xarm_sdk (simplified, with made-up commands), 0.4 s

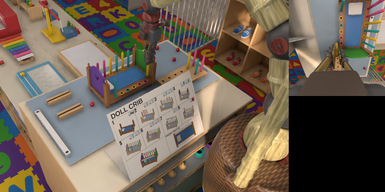R 641 98 222, 0 -1 -100, 100 9 0, 9. Base. Camera -225 736 1037, 58 -42 -70, -55 -84 5
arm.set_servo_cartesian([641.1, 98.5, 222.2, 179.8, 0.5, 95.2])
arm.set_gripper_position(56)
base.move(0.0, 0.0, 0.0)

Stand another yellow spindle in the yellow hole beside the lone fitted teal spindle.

arm.set_servo_cartesian([654.7, 193.7, 215.9, 179.7, 0.0, 95.2])
arm.set_gripper_position(0)
base.move(0.0, -0.2, 0.0)
